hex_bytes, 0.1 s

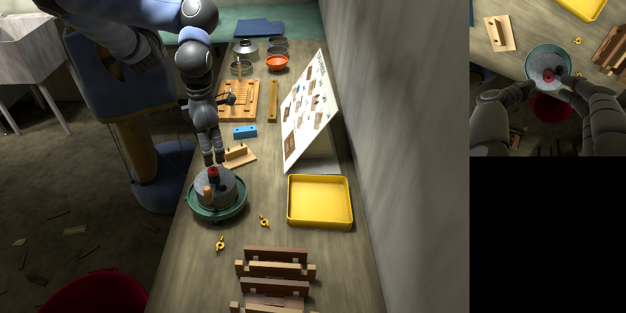R -117 565 654, 0 100 0, 28 0 -96, 44, tips 0 -34 176, 15 32 178, -15 32 178. Base. Camera 796, -6 67 74, 100 9 0

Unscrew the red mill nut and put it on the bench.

7FA806822800800800B558008008008007EE7FF8007EF7FF800800800
